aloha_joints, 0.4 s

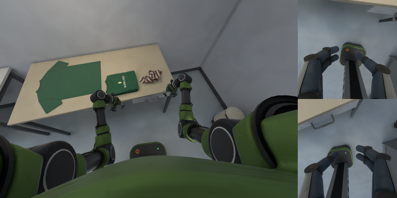R joints 12 12 88 41 -102 92, 538 -249 966, 0 0 -100, -11 -99 0, 42, tips 0 -30 146, 12 29 147, -12 29 147. L joints 8 0 102 41 -101 97, 469 202 966, 0 0 -100, 12 -99 0, 42, tips 0 30 146, 12 -29 147, -12 -29 147. Torso joints 784. Base. Head -7 62. Camera 98 -8 1771, 47 -6 -88, -12 -99 0
[0.138, 0.008, 1.785, 0.716, -1.756, 1.701, 0.33, 0.000, 0.030, 0.146, 0.012, -0.029, 0.147, -0.012, -0.029, 0.147, 0.216, 0.211, 1.538, 0.713, -1.774, 1.606, 0.33, 0.000, -0.030, 0.146, 0.012, 0.029, 0.147, -0.012, 0.029, 0.147, 0.784, 0.000, 0.000, 0.000, -0.124, 1.077]

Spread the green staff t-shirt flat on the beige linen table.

[0.175, 0.021, 1.894, 0.674, -1.660, 2.006, 0.34, 0.000, 0.031, 0.146, 0.012, -0.029, 0.147, -0.012, -0.029, 0.147, 0.205, 0.236, 1.628, 0.677, -1.640, 1.943, 0.33, 0.000, -0.030, 0.146, 0.012, 0.029, 0.147, -0.012, 0.029, 0.147, 0.784, 0.000, 0.000, 0.000, -0.124, 1.077]
